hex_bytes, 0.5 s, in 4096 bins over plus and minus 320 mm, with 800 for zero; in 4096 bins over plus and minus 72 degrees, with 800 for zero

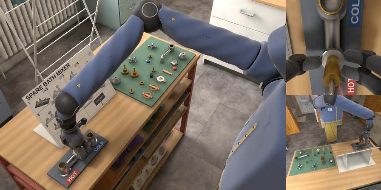R -297 1138 695, -1 100 1, 79 1 -62, 33, tips 0 -31 159, 15 25 160, -15 25 160. Base. Camera 1192, -1 74 67, 100 1 0

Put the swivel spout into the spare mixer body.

7FD7FB7E7800800800B888007F980080081A80080081F800800800800
